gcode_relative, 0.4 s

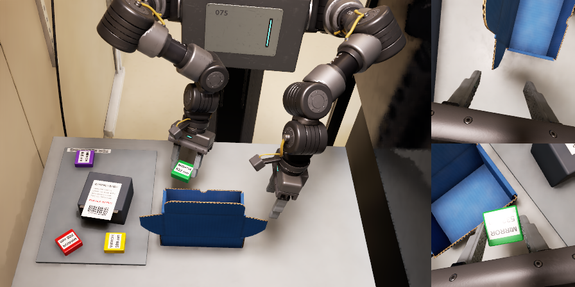R 499 -130 118, 40 -16 -90, -35 -94 1, 51. L 649 94 218, 12 -18 -98, -99 -6 -11, 68. Base. Camera 1313 -53 1191, -65 0 -76, -6 100 5

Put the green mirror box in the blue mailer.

T1 G91 G1 X74.1 Y67.0 Z-23.4 A0.0 B0.1 C16.6 S47.5
